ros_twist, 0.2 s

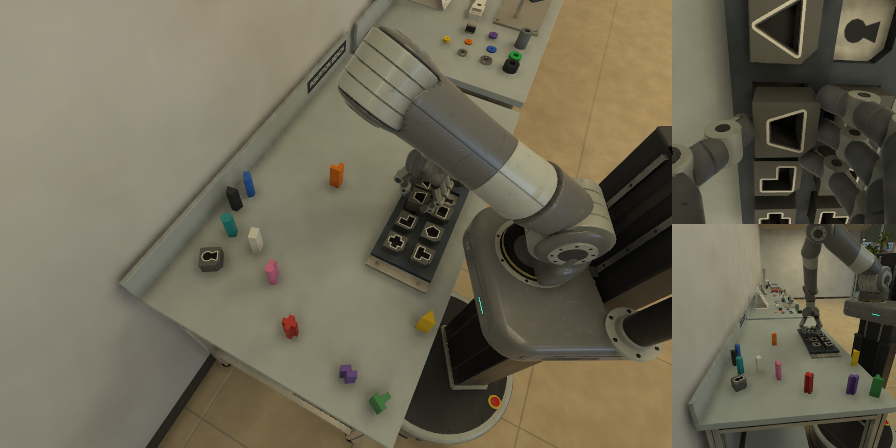R 186 -297 77, -5 4 -100, -88 48 6, 48, tips 0 -36 175, 30 35 178, 0 36 178, -30 26 176. Base. Camera 460 321 927, -4 -52 -85, -100 1 3

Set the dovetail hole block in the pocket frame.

twist: {linear: {x: -0.003, y: -0.003, z: -0.003}, angular: {x: -0.03, y: 0.01, z: -0.02}}
gripper: {position: 0.034}
thumb: {thumb_x: 0.000, thumb_y: 0.000, thumb_z: 0.000}
index: {index_x: 0.000, index_y: 0.000, index_z: 0.000}
middle: {middle_x: 0.000, middle_y: 0.000, middle_z: 0.000}
ring: {ring_x: 0.000, ring_y: 0.000, ring_z: 0.000}
cmd_vel: {linear: {x: 0.000, y: 0.000}, angular: {z: 0.00}}
